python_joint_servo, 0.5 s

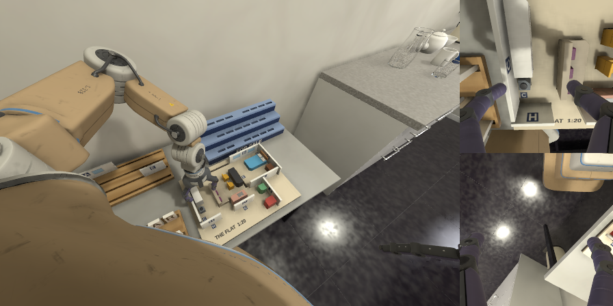R joints 128 49 -118 137 -74 17 85, 281 -302 280, 0 0 -100, 0 100 0, 126, tips 0 -74 146, 0 74 147. L joints 88 38 -119 127 -64 -18 -37, 254 247 100, -3 -4 -100, 85 -53 -1, 76, tips 0 47 146, 0 -46 147. Torso joints 559. Base. Head 29 52. Camera 84 36 662, 54 30 -79, 48 -88 0
right.servo_j([2.230, 0.860, -2.059, 2.397, -1.288, 0.294, 1.476])
right.gripper.move(0.126)
right.move_thumb(0.000, -0.074, 0.146)
right.move_index(0.000, 0.074, 0.147)
left.servo_j([1.540, 0.663, -2.081, 2.215, -1.111, -0.307, -0.654])
left.gripper.move(0.076)
left.move_thumb(0.000, 0.047, 0.146)
left.move_index(0.000, -0.046, 0.147)
torso.move(0.559)
base.move(0.000, 0.000, 0.000)
head.move(0.498, 0.902)

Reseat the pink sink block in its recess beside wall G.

right.servo_j([2.230, 0.861, -2.059, 2.400, -1.288, 0.293, 1.478])
left.servo_j([1.491, 0.406, -1.986, 1.767, -1.011, -0.019, -0.808])
left.gripper.move(0.077)
left.move_thumb(0.000, 0.048, 0.146)
head.move(0.495, 0.903)
